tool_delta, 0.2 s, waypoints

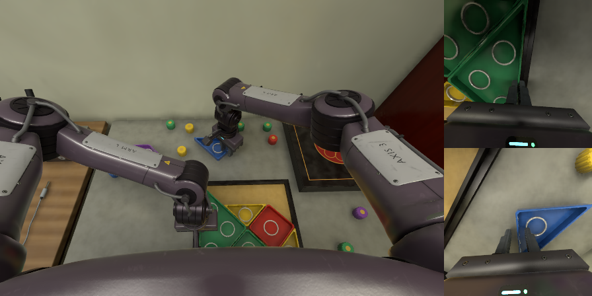R 19 670 423, 0 100 0, -71 0 70, 28. L -67 661 133, 0 100 0, -100 0 -3, 4. Base. Camera 1499, 0 84 54, 100 0 0

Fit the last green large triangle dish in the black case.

R500501505500500500500 L499500504501500500497 B500500500
